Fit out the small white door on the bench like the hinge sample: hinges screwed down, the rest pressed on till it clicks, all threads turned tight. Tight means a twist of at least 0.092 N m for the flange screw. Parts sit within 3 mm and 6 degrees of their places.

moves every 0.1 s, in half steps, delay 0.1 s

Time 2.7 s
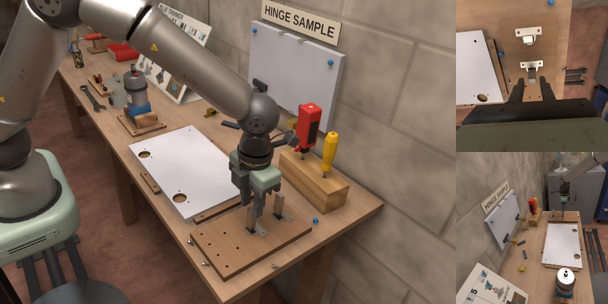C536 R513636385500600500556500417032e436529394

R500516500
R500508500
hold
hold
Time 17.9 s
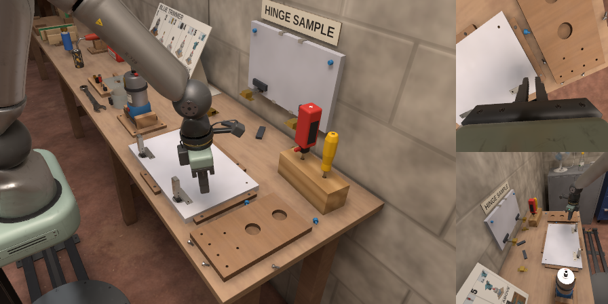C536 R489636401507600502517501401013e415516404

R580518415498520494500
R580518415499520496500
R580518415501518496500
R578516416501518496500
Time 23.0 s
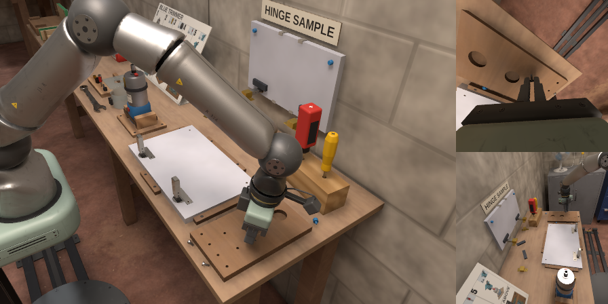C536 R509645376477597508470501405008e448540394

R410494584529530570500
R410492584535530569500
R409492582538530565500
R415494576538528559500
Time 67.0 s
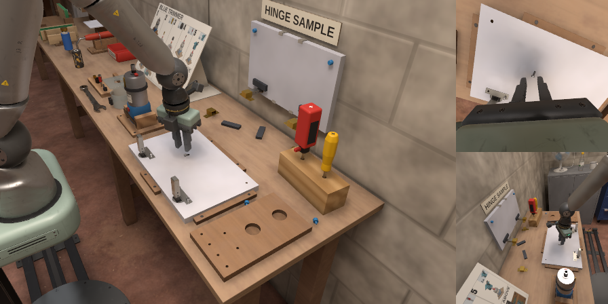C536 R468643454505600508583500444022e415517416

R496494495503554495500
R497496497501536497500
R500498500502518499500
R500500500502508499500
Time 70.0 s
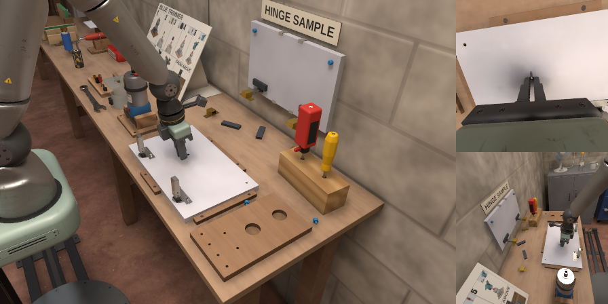C536 R468649453512599507553500415008e415518421

R479464507487500523500e496498495
R466474511477498539500
R454486513469498552500
R444494516463496560500
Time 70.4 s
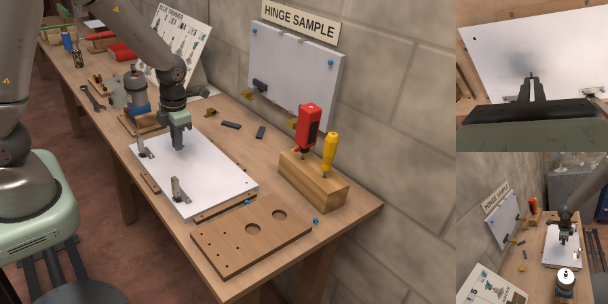C536 R463642454495600497553500415008e415518420

R442500517460496564500
R440500517460498564500
R439500518460498564500
R440500517459498562500
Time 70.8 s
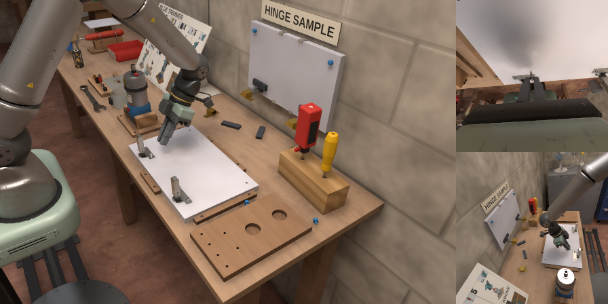C536 R451641458452582469555500416008e431530432

R446502515462498559500
R454504513466498551500
R469508508478498535500
R482510504489498516500
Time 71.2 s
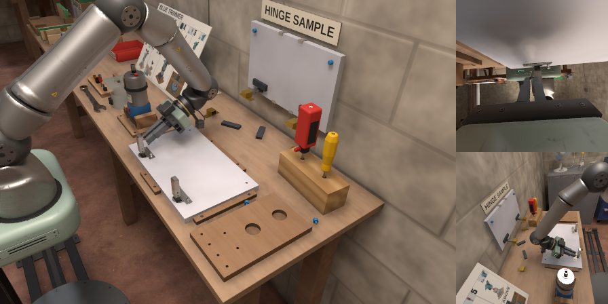C536 R440641461425544450556500417008e444548445

R494506500496500506500
R498504501
hold
R500502500
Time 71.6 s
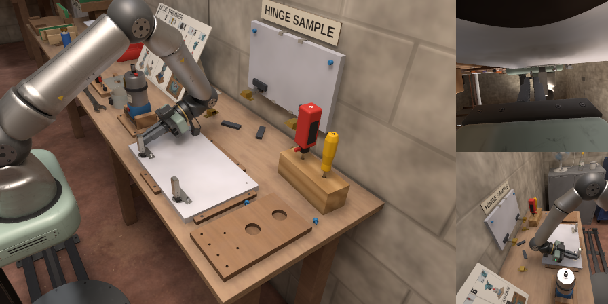C536 R437642462423535447557500418008e446553448

hold
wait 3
R500502500
R502504499
R503508501
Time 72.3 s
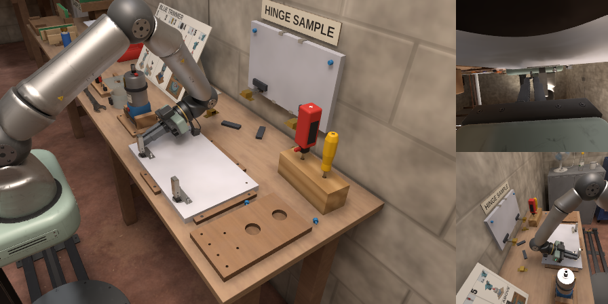C536 R437643462423535447557500417008e446553448

R503510501
R500510500
R500510500
R500508500
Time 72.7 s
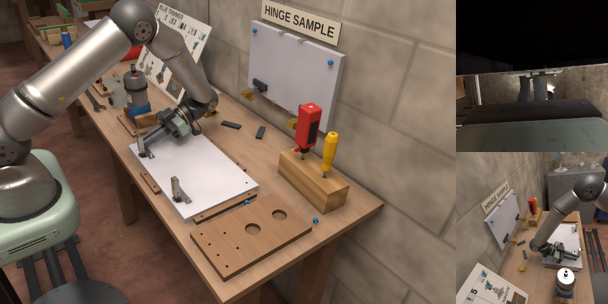C536 R438645462423535447556500417008e447554448

R500506500
hold
hold
R500504500500500500510
R500504500500500500507
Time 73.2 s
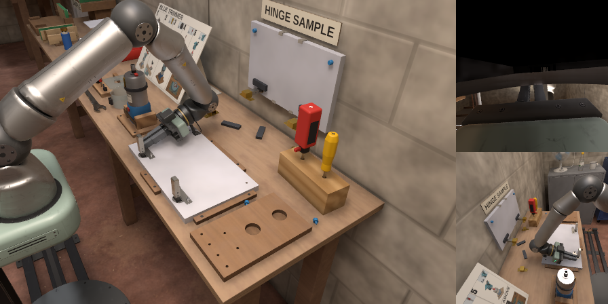C536 R438646462423535447556500417008e447555449

hold
hold
hold
hold
R502496499
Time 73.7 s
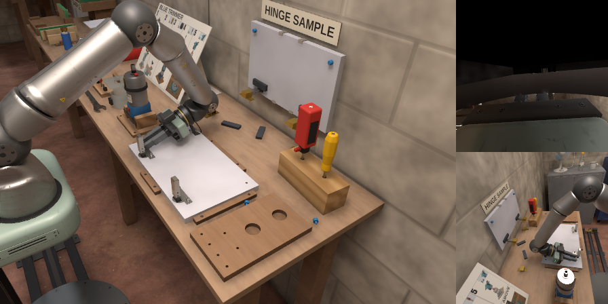C536 R438646462423535447556500417015e447556449

R507490502
R522476503503494497500
R543462503506488492500
R569450492512474486500
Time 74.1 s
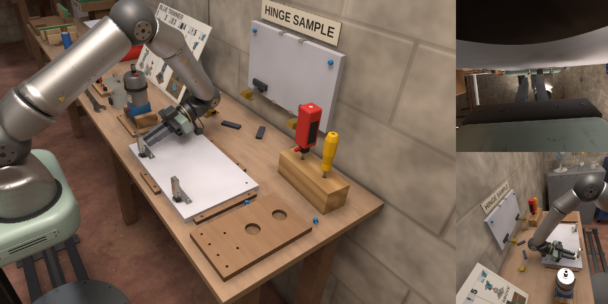C536 R441642462425537445559500419015e447554448

R592446478517460482540
R604444470522454478540
R608446469525452479540
R610446468527450481518
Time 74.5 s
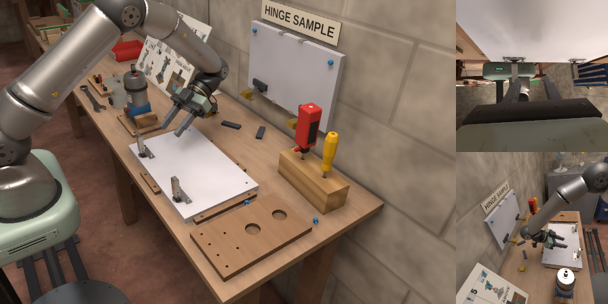C536 R462630458449555434580500440056e442546445

R610446468530448484500
R611444466531448486500
R611444466532450489500
R610444468534450493500
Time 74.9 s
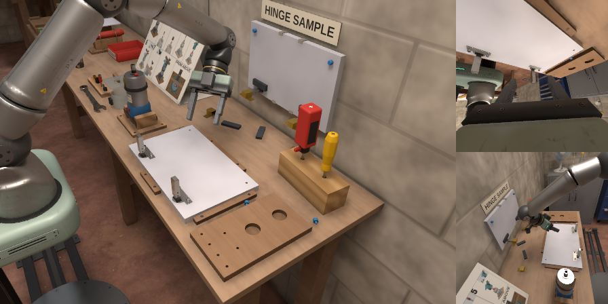C536 R486618451482574436597501474065e437536435

R612446468534450495500
R612446468533450498500
R609446467534450500500
R610446468535450503500e524504439
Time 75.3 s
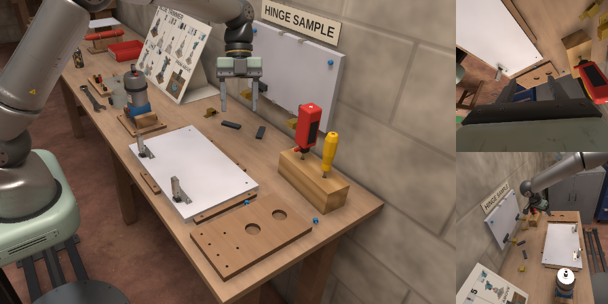C536 R510606444504589454599501511065e435530423

R612446468532450508500
R610456470526458508500
R606466476521468506500
R597482481512480505500
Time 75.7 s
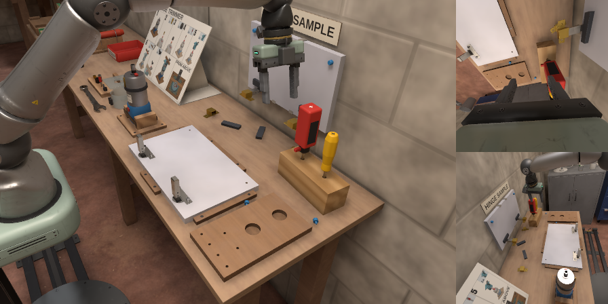C536 R534595437511597477590500544065e444535413

R584496485505492503500
R555502495
R527504498
R508502499
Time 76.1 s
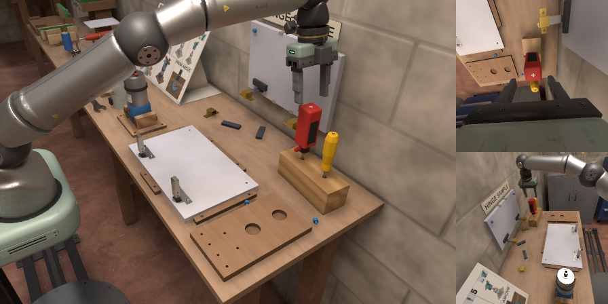C536 R549593434510598482587500549065e458553417

hold
hold
hold
hold
R501504502
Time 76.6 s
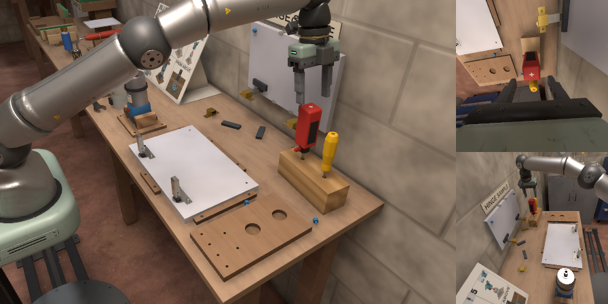C536 R550593434510598482587500549065e460556418

R500510500
R500524500
R500538500499502498500
R500550500
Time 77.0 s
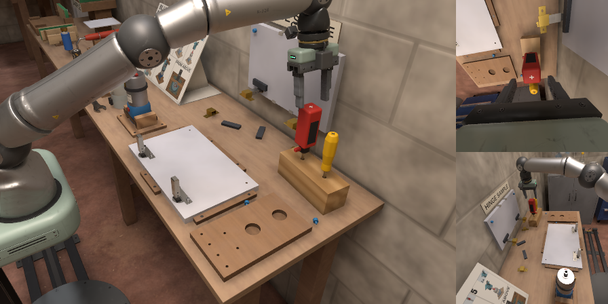C536 R550597434510598482587500549065e459555417

R500556500
R500554500
R500546500
R500530500
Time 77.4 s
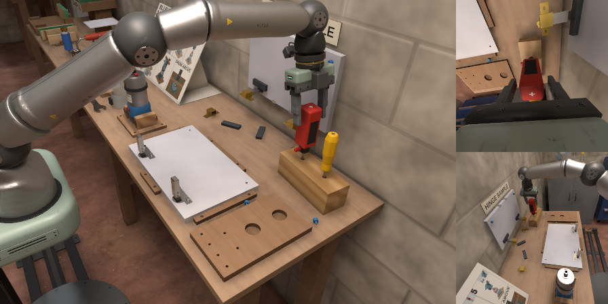C536 R550609435511598481587500549065e458553414

R500516500
R500506500
hold
hold
R500500500500500500460
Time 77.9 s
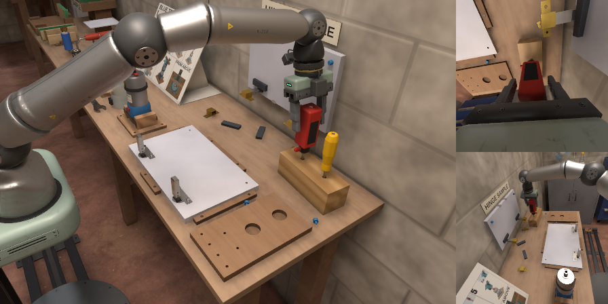C536 R550612435511598482587500548065e459553414

R500500500500500500460
R500500500500500500460
R500500500500500500490
R500500500500500500490
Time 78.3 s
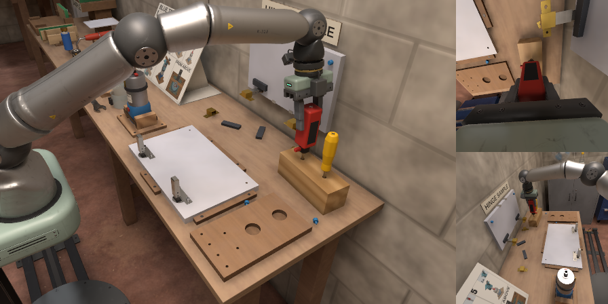C536 R550612435511598481587500548042e459553414

R500500500500500500490
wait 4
R500496500
R500490500
R500474500
R500456500
R500438500
